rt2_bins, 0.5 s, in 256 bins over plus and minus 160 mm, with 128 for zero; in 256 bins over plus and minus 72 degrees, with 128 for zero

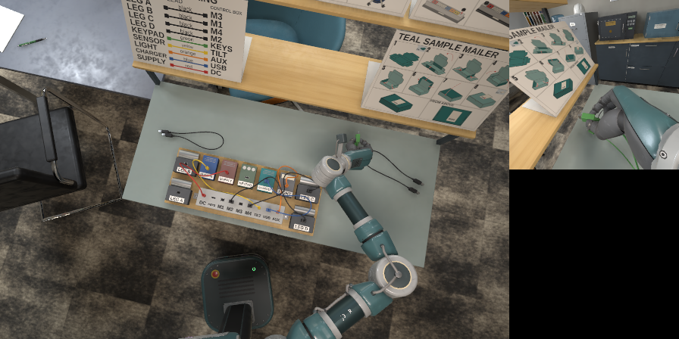R 608 -529 1106, 65 -23 -72, -31 -95 3, 0, tips 16 36 124, 17 57 125, 6 45 62, -10 43 56, -22 41 51. Base. Camera 382 -162 2155, 16 -1 -99, -12 -99 -1

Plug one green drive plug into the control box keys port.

0 122 139 223 128 128 141 255 127 118 135 126 137 134 128 128 128 128 128 128 128 129 128 128 128 128
